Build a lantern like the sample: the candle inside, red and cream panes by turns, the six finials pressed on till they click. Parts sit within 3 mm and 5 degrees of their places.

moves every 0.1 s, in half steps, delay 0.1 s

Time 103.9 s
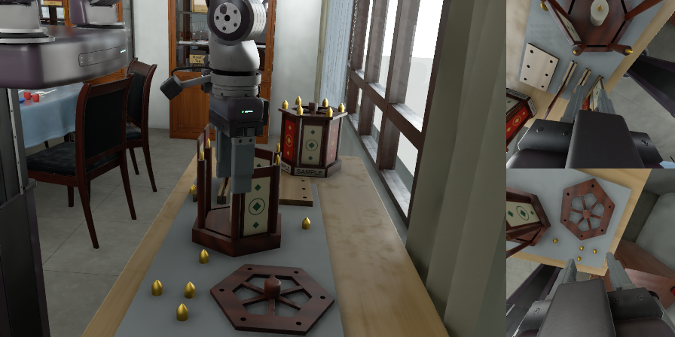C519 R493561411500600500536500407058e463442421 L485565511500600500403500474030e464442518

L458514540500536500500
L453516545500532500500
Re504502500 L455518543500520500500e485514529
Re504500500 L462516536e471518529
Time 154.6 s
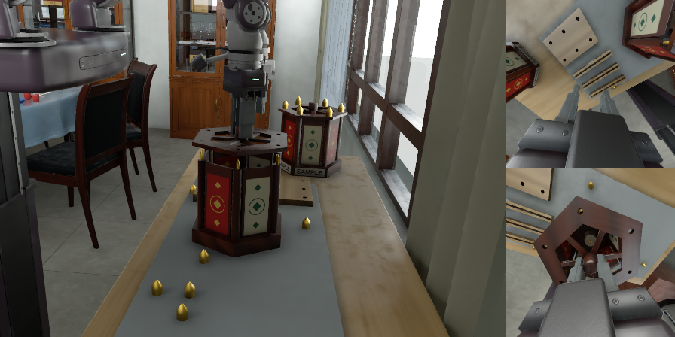C519 R495561476499600499543500410027e461444463 L502562537500600500424499434040e466444536

R498498500
hold
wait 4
R496498498
R496498496
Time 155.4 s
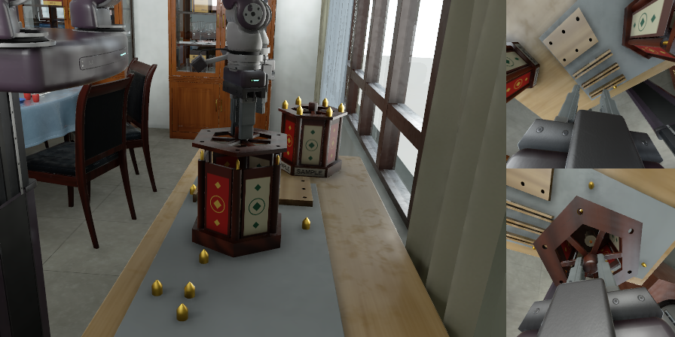C519 R495561476499600500544500410027e461444463 L502562537500600500424499434040e466444536

hold
hold
hold
R498500500
R498504498
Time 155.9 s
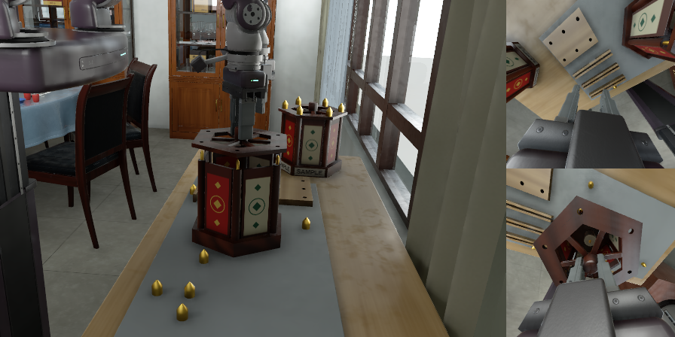C519 R495561475499600499544500410027e461444463 L502562537500600500424500434040e466444536

R498508498502498500500
R498508498
R498508498500500500500
R498508498
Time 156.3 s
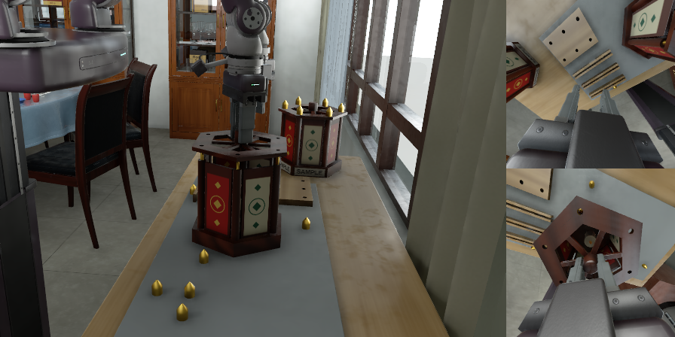C519 R495563475499600500544501410027e462445463 L502562537500600500424500434040e466444536

R498508500
R498508500
R496508500
R496508498
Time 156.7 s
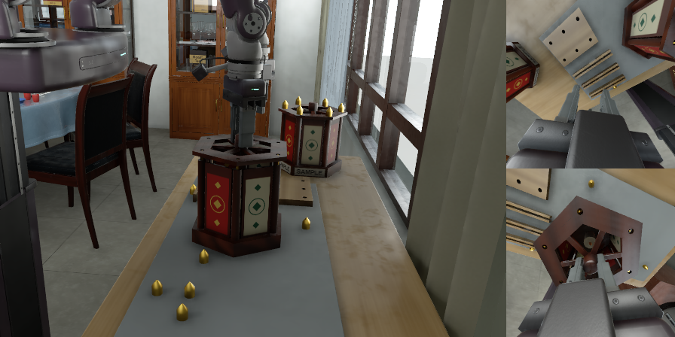C519 R495565475499600500544500410027e463447464 L502562537500600500424500434040e466444536

R498508498
R498508498
R498508500
R498504500
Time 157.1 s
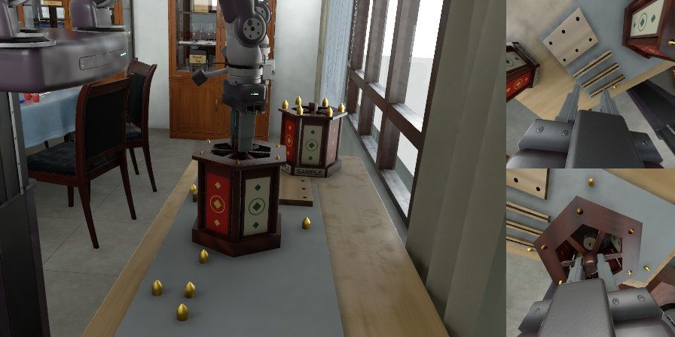C519 R495567475499600500544500410027e464448464 L502562537500600500424500434040e466444536

R498502500500500500519
hold
hold
hold
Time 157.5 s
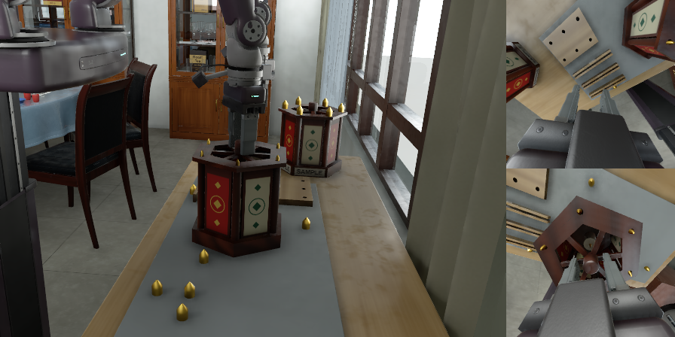C519 R495568475499600500544500410046e465449464 L502562537500600500424500434040e466444536

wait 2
R491478491
R484458478
R470454457500500498500
R457466433500500498492
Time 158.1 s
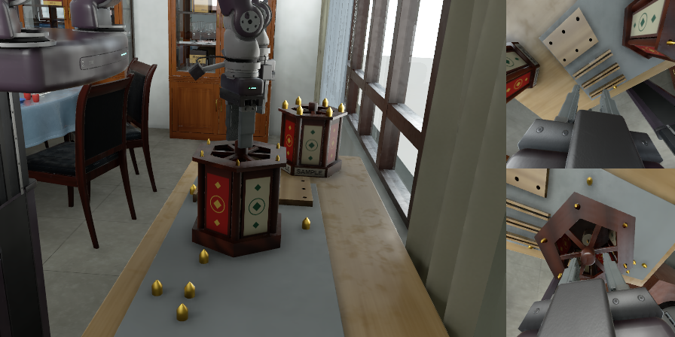C519 R493563473499600500544500410046e463445463 L502562537500600499424499434040e466444536

R446488418
R445510410
R447536412
R452554420
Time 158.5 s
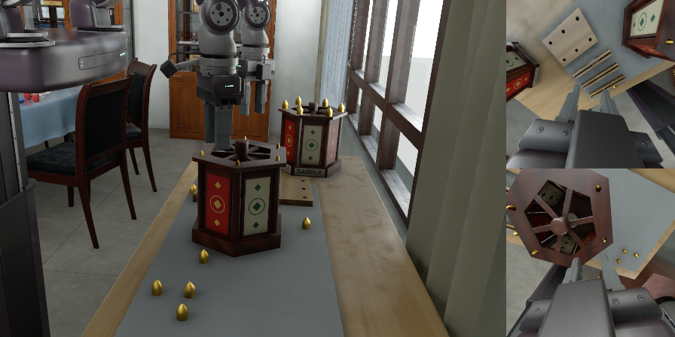C519 R482562456500600501544500410038e459439453 L502561537500600500424499434040e466444536

R461574433
R473588447e556576468
R484600464e561590476
R492606479e558600484
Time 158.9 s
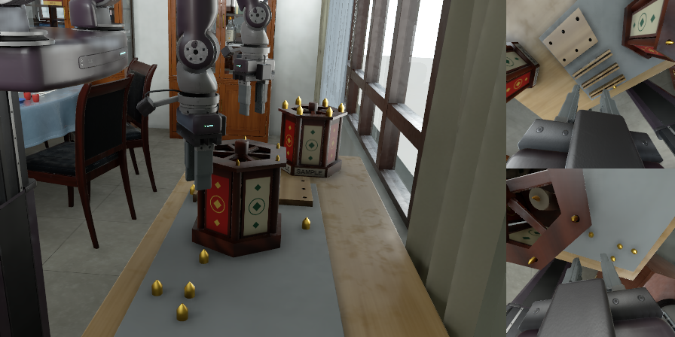C519 R476578444499600500544500410038e466449444 L502561537500600500424500434040e466444536

R499604492
R506594499
R509576507498502500500
R509556511
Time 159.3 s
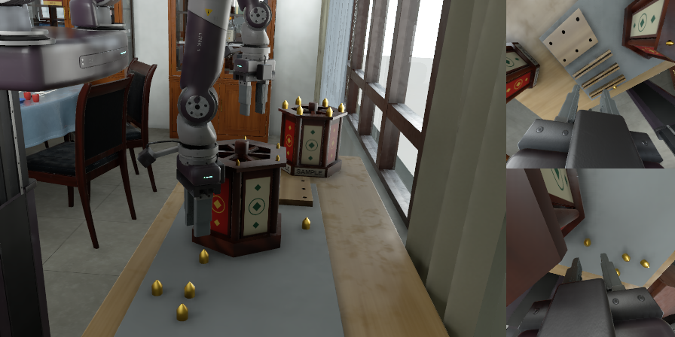C519 R476598443499600500544501410038e475469442 L502562537500600500424500434040e466444536

R505532509
hold
R500502500
R498500500
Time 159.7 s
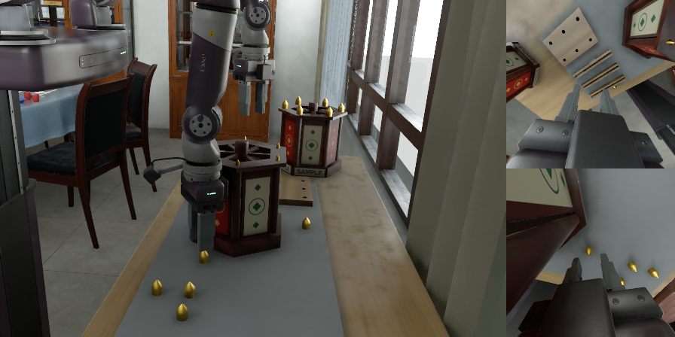C519 R478604444499600500543500410038e477477444 L502562537500600500424500434040e466444536

hold
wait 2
R498518502502498500500
R497536506
R496542504
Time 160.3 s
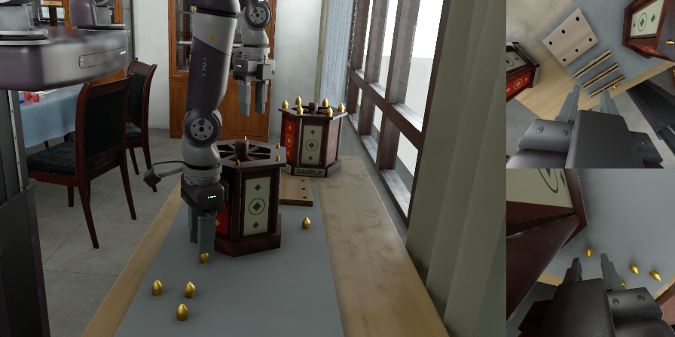C519 R478607444499600500544501410038e477479444 L502562537500600500424500434040e466444536

R498536502
R498520500
R498506500
R498498500500500498500
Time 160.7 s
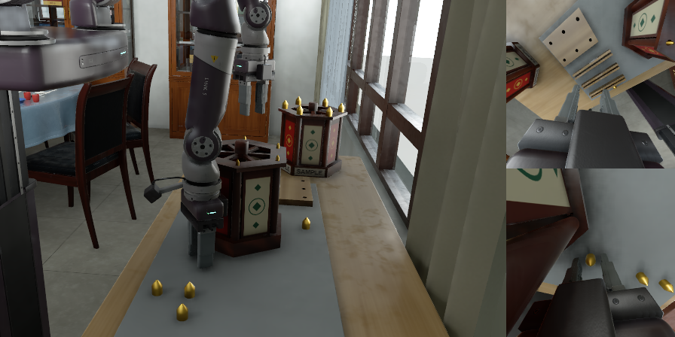C519 R478613445499600501544501410038e478486445 L502562537500600500424500434040e466444536

R498498500500500498471
hold
hold
hold
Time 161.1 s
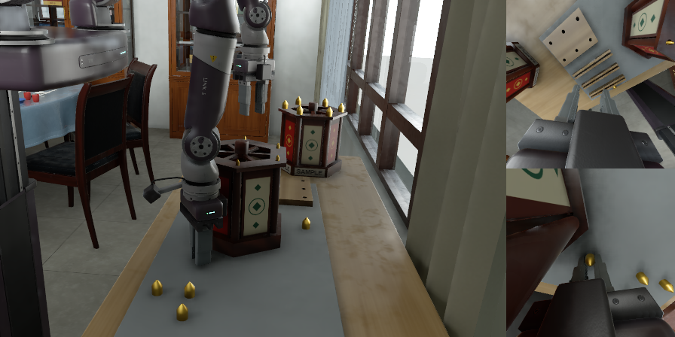C519 R478613445499600501544501410017e478486444 L502562537500600500424500434040e466444536

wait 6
R486478497
R472454495
R457432505498500500500
R445422522
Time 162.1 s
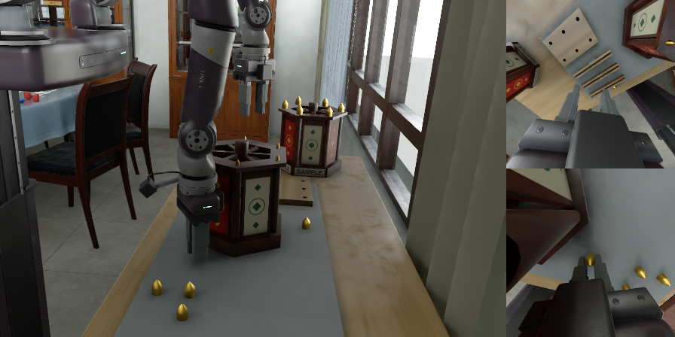C519 R475609444500600501544501410017e477482444 L502562537500600500424499434040e466444536

R447414543
R456410558
R465410565
R472412569
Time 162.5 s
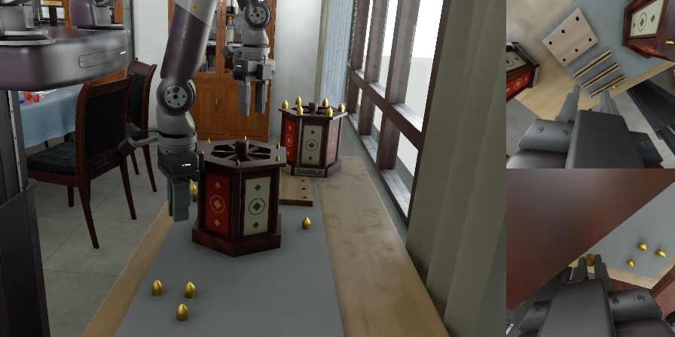C519 R467594450500600499544499410017e472465454 L502561537500600500424500434040e466444536

R482414575
R494416578
R511422582
R530430582
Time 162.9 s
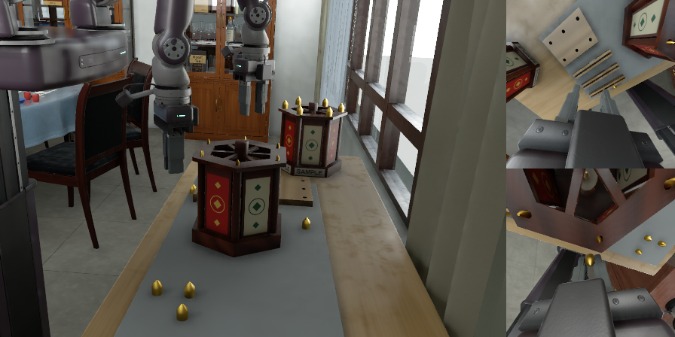C519 R462574467500600499544499410017e460447466 L502562537500600500424499434040e466444536

R550444580
R559460573
R551482554502500500500
R538496536
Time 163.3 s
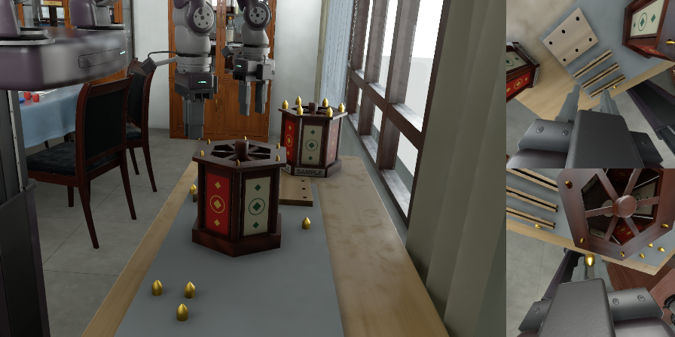C519 R472563483499600499544499410017e453439472 L502562537500600500424500434040e467444536

R520502518
R506504505502500498500
hold
hold
